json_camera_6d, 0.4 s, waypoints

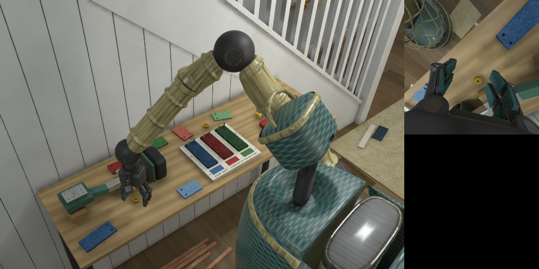R -239 226 1506, 1 74 68, -94 -22 25, 72. Camera 1289, 1 -74 -68
{"arm": {"position": [-0.239, 0.226, 1.506], "rotation": [-0.333, 0.641, -0.691, -0.943, -0.218, 0.252], "gripper": 0.072}}

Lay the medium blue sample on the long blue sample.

{"arm": {"position": [-0.345, 0.299, 1.468], "rotation": [-0.663, 0.505, -0.552, -0.749, -0.446, 0.490], "gripper": 0.072}}
